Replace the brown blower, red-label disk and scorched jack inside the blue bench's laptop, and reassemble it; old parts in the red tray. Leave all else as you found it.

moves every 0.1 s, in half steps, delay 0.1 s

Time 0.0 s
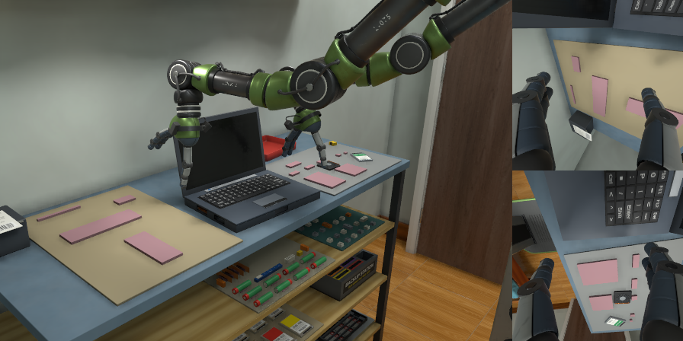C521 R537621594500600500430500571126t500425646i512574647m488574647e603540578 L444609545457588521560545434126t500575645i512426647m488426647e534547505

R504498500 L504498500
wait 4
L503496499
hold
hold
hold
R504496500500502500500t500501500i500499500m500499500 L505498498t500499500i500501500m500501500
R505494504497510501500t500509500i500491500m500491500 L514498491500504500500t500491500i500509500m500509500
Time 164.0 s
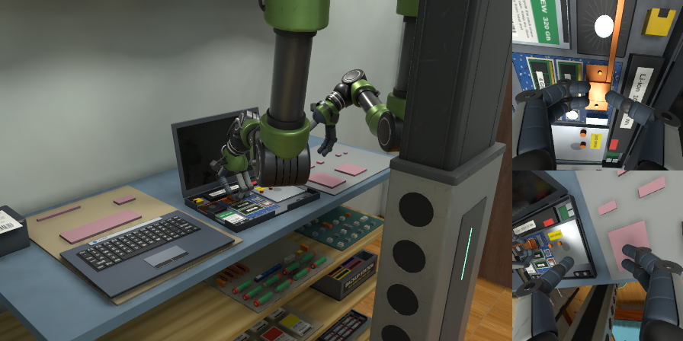C521 R544618607469595494580530553070t500456646i512543647m488543647e590582535 L484643568499600498432501573019t500518629i512483631m488483631e513580472

hold
Lt500495498i500504498m500504498
Lt500498499i500501499m500501499
Lt500501500i500499500m500499500
Lt500503500i500498500m500498500
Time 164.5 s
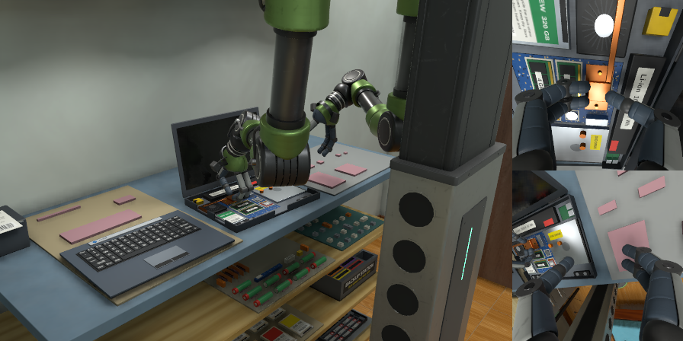C521 R544618607469595494580530553070t500456646i512543647m488543647e590582535 L484644568499600498432501573019t500518629i512482630m488482631e513580472

Lt500504500i500496500m500496500
Lt500505500i500496500m500496500
L501498498
Lt500501500i500498500m500498500
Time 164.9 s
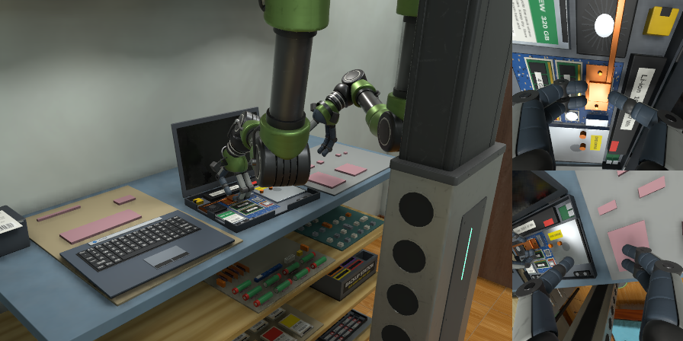C521 R544618607469595494580530553070t500456646i512543647m488543647e590582535 L484644568499600498432501573026t500522628i512479630m488479631e513580472

Lt500501501
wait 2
L501496498
L501494498
L501490498
L501486496
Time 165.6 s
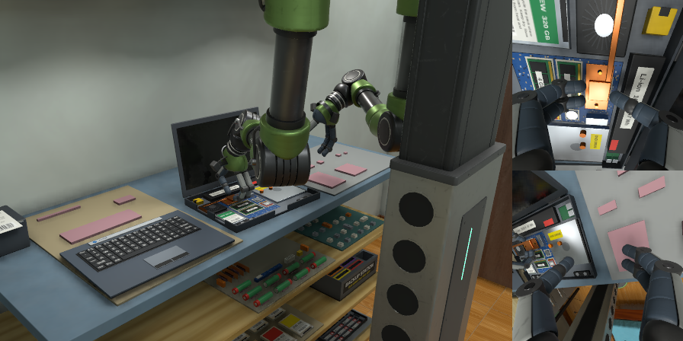C521 R544618607469595494580530553070t500456646i512543647m488543647e590582535 L484643568499600498432501573030t500524629i512477631m488477631e513580472

L501480496
L504474500t500496500i500504500m500504500
L526470515502500501500t500495500i500505500m500505500
L555472534t500495500i500505500m500505500
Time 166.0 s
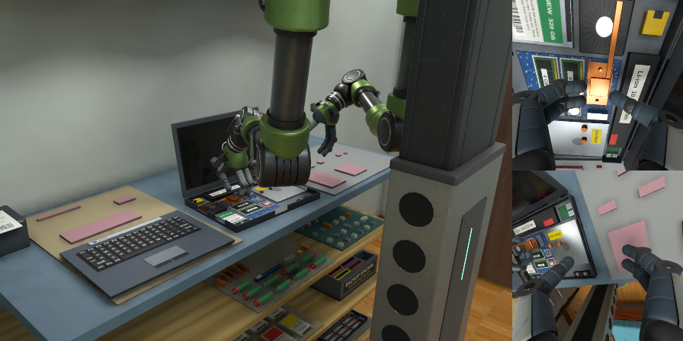C521 R544618607469595494580530553070t500456646i512543647m488543647e590582535 L485640568499600498432501573026t500522629i512479631m488479631e513580472

L588480556503500499500t500499500i500501500m500501500
L605488567t500497499i500502499m500502499
L597502559t500498500i500502500m500502500
L576510547503500499500t500498499i500502499m500502499
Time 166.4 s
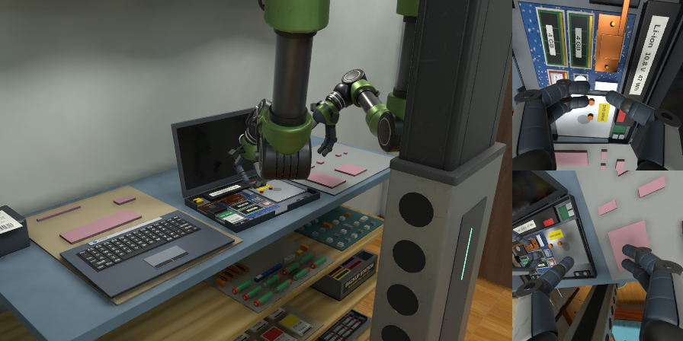C521 R544618607469595494580530553070t500456646i512543647m488543647e590582535 L499637577499600499432500573019t500518629i512482630m488482630e515579477

L546512526t500496498i500504499m500504499
L522510511t500499500i500501500m500501500
L506506500t500497499i500502499m500502499
L501504498t500502502i500499501m500499501
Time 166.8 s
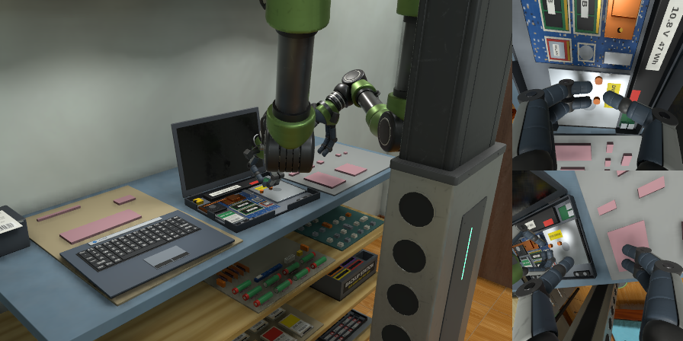C521 R544618607469595494580530553070t500456646i512543647m488543647e590582535 L507639582499600500432500573013t500516628i512485630m488485630e517577483

hold
Lt500502501
hold
hold
hold
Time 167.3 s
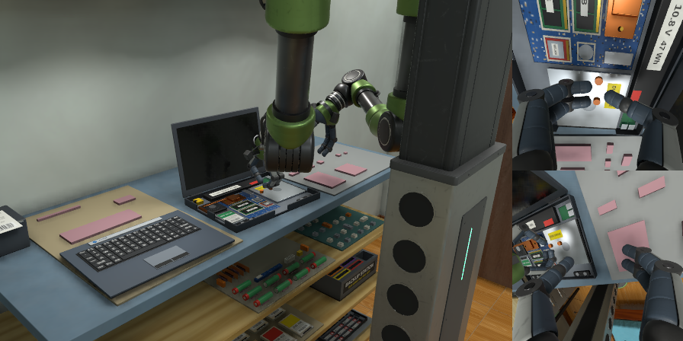C521 R544618607469595494580530553070t500456646i512543647m488543647e590582535 L507640582500600500432500573016t500517629i512484630m488485631e517577483

L496506494t500499500i500501500m500501500
L495514491t500498499
L495520491t500499500
L498518495501498498500t500498499i500501499m500502499
L499514497t500500501i500501500m500501500
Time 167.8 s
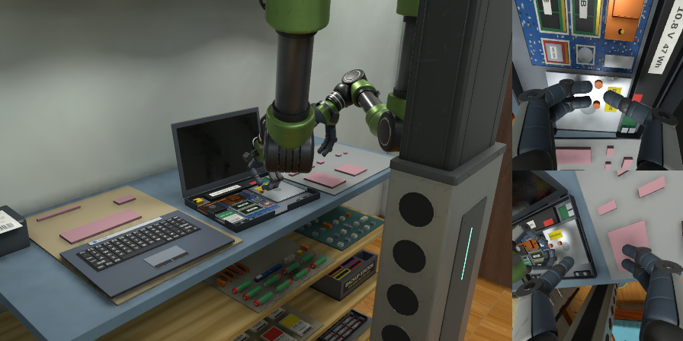C521 R544618607469595494580530553070t500456646i512543647m488543647e590582535 L506642582500600500432500573014t500516629i512485630m488485630e517577483

L501508498
Li500500501m500499501
L501502498
hold
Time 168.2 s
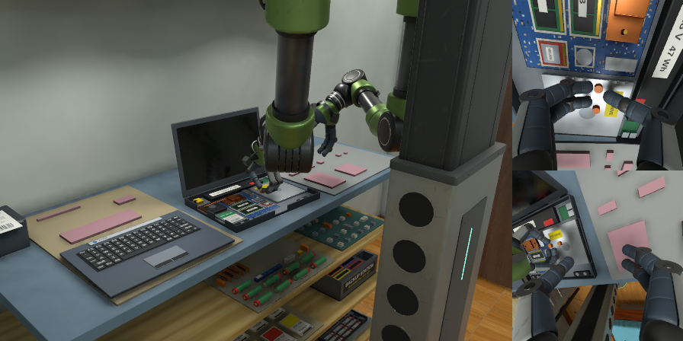C521 R544618607469595494580530553070t500456646i512543647m488543647e590582535 L506644582501600500431500572013t500516630i512486630m488486630e517577483

Lt500495500i500505500m500505500
hold
Lt500495500i500505500m500506500
Lt500495500i500505500m500505500
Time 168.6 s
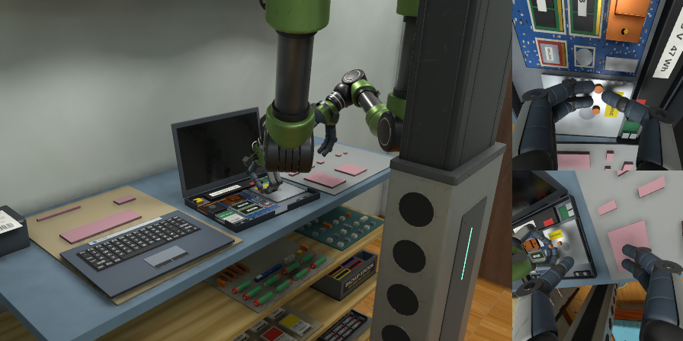C521 R544618607469595494580530553070t500456646i512543647m488543647e590582535 L506644582501600500431500572007t500513630i512489631m488489631e517577483

Lt500499500i500501500m500505500
Lt500499499i500502499m500501499
Lt500498498i500503498
Lt500496498i500504498m500500499
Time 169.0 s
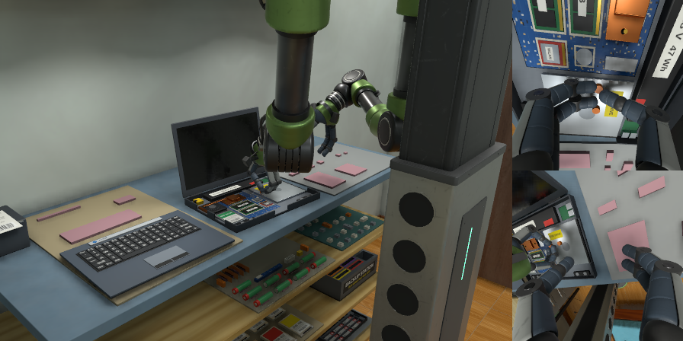C521 R544618607469595494580530553070t500456646i512543647m488543647e590582535 L506644582500600500431500572002t500511630i512490632m488494631e517577483

Lt500497499
L500498496
L500494496
L501490496
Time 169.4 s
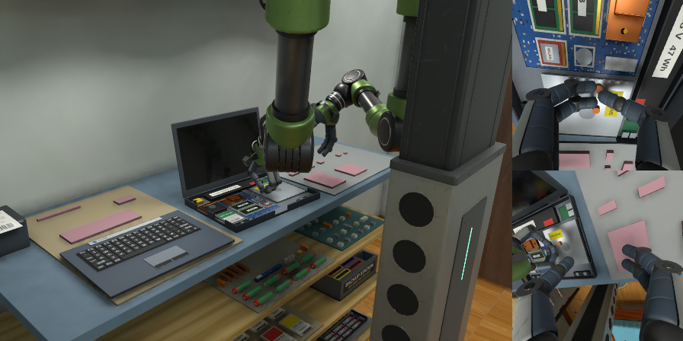C521 R544618607469595494580530553070t500456646i512543647m488543647e590582535 L506644582500600500431500572000t500509629i512490632m488493630e517577483

L501486498
L501482498
L501480498
L501478498
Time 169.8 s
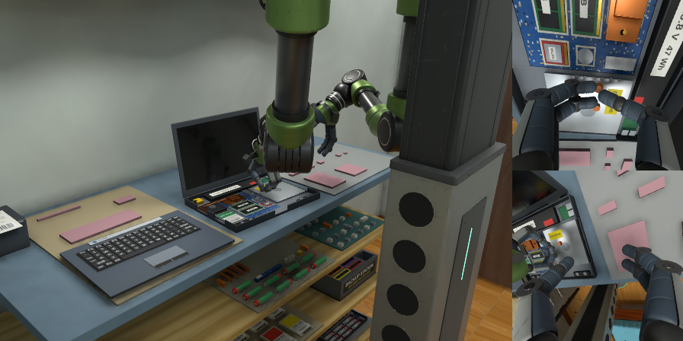C521 R544618607469595494580530553070t500456646i512543647m488543647e590582535 L506642582500600500431500572000t500509629i512490632m488494630e517577483

L499482497
L499488497
hold
hold
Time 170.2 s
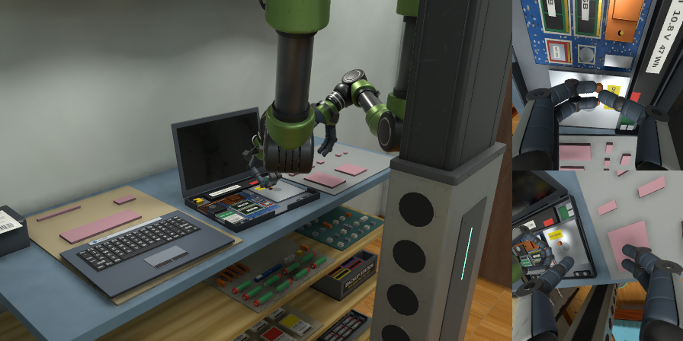C521 R544618607469595494580530553070t500456646i512543647m488543647e590582535 L506639582501600500431500572000t500509629i512490632m488494630e517577483

hold
L483494489
L465494480
L440496466500502500500
L430502460
